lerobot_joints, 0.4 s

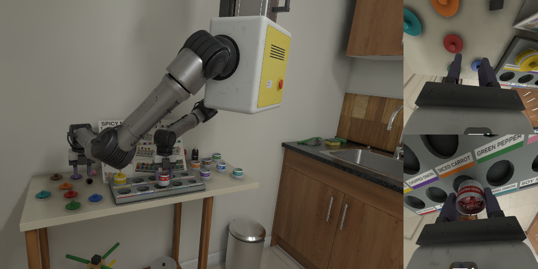R joints 51 11 -102 96 49 -78 133, 327 39 75, -1 0 -100, -64 -77 1, 51. L joints 32 24 -34 72 36 -86 -9, 564 271 93, 5 -3 -100, -50 -87 0, 36. Torso joints 570. Base. Camera -346 858 537, 50 -83 -24, -84 -53 8
{"right_j1.pos": 50.9, "right_j2.pos": 10.9, "right_j3.pos": -102.0, "right_j4.pos": 95.9, "right_j5.pos": 49.4, "right_j6.pos": -77.8, "right_j7.pos": 133.5, "right_grip.pos": 54, "left_j1.pos": 31.7, "left_j2.pos": 24.5, "left_j3.pos": -33.8, "left_j4.pos": 72.0, "left_j5.pos": 36.4, "left_j6.pos": -86.2, "left_j7.pos": -9.4, "left_grip.pos": 39, "t1.pos": 569.5, "forward.pos": 0.0, "left.pos": 0.0, "turn_left.pos": 0.0}

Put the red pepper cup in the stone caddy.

{"right_j1.pos": 52.8, "right_j2.pos": -3.5, "right_j3.pos": -99.6, "right_j4.pos": 74.2, "right_j5.pos": 55.2, "right_j6.pos": -75.0, "right_j7.pos": 119.5, "right_grip.pos": 50, "left_j1.pos": 36.5, "left_j2.pos": 22.0, "left_j3.pos": -34.5, "left_j4.pos": 53.3, "left_j5.pos": 36.9, "left_j6.pos": -78.9, "left_j7.pos": -18.2, "left_grip.pos": 39, "t1.pos": 570.8, "forward.pos": 0.1, "left.pos": 0.1, "turn_left.pos": 0.0}
